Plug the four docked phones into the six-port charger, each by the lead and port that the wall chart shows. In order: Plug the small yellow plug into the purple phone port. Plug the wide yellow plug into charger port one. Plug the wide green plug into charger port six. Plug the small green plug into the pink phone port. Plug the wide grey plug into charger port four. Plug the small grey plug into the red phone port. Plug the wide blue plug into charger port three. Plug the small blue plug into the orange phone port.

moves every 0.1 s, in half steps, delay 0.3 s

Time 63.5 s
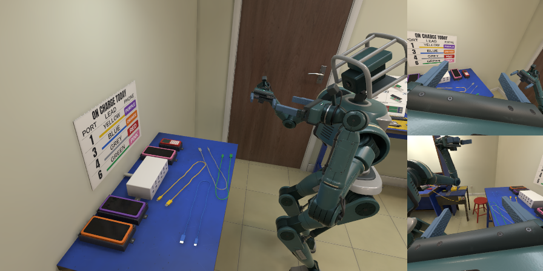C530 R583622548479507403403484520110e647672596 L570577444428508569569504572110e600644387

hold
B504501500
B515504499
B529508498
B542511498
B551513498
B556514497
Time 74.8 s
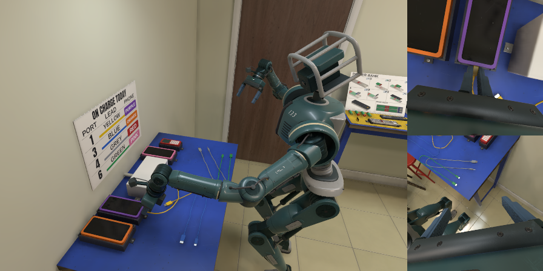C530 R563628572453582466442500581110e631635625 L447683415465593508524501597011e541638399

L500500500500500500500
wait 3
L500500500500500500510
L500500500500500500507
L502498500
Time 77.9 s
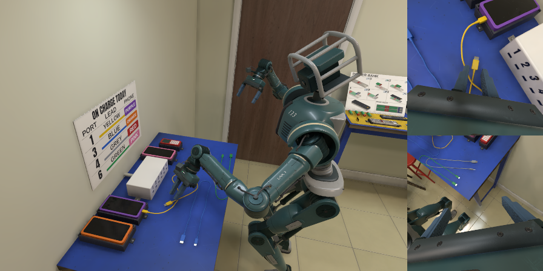C530 R563628572453582466442500581110e631635625 L473682435451580465442500581026e547647396

L491504494500500500496
L482510488
L481520485
L482528488
L489528493
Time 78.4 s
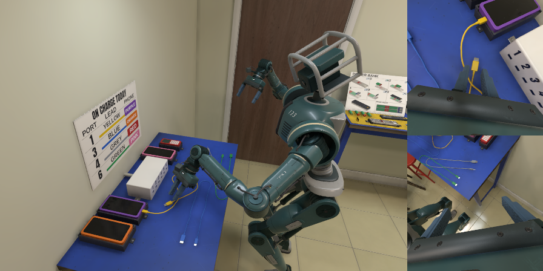C530 R563628572453582466442500581110e631635625 L471683434451580465442500582022e547647396

L497522497
L500512500
hold
L500502500
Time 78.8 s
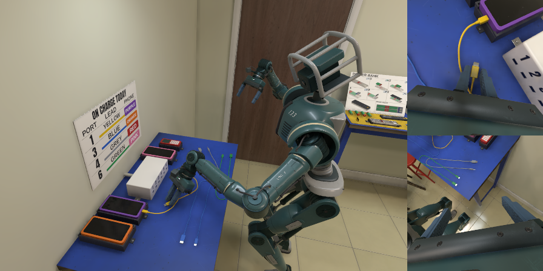C530 R563628572453582466442500581110e631635625 L468688432452580465442500581022e547648397

L500502500502500500478
hold
hold
hold
hold
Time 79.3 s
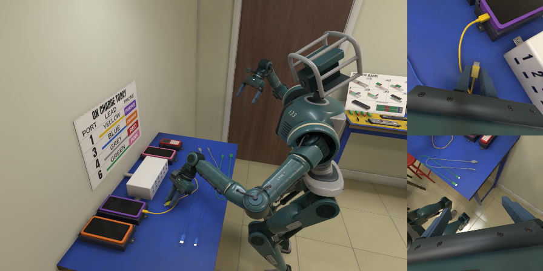C530 R563628572453582466442500581110e631635625 L468689432451580465442500581017e547649396

hold
L501490504500502500500
L503476507500504500500
L502456509500510500500
L502450511500518500500
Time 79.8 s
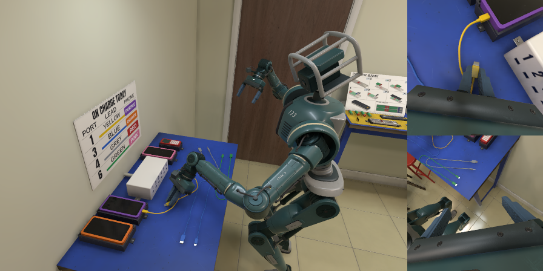C530 R563628572453582466442500581110e631635625 L468689432451580466442500582015e547649396

L497464512500528500500
L494484509500534500500
L494494509500536500500
L494494509500538500500
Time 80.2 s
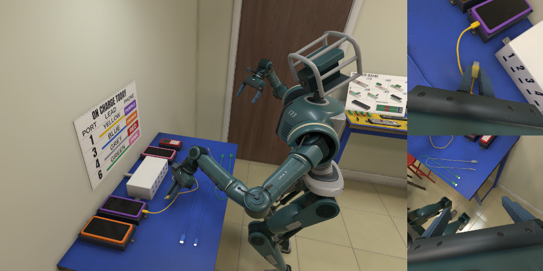C530 R563628572453582466442500581110e631635625 L469680434448580471451500587015e547646395

L494494509500538500500
L496496509500538500500
L496496509500538500500
L496496507500538500500
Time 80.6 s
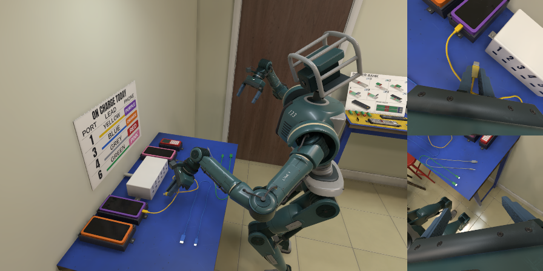C530 R563628572453582466442500581110e631635625 L467678436442580486477500597015e550643390

L496496507502536500500
L494498507502532502500
L482510508500524500500
L469522509500516500500
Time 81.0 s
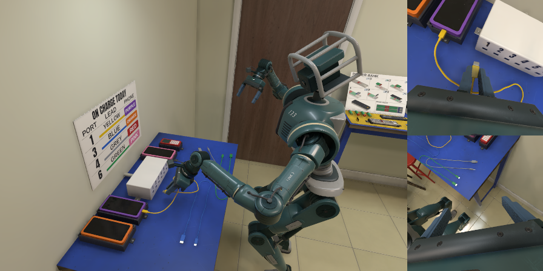C530 R563628572453582466442500581110e631635625 L466678438441581503506500600015e553641385

L467524511500510500500
L476518507500506500500
L487508503
hold
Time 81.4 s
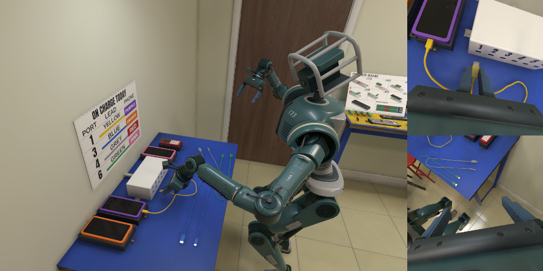C530 R563628572453582466442500581110e631635625 L462681440442580514522500597015e553641385

hold
hold
L492500500498500502500
L483502502498498502500
L481502504
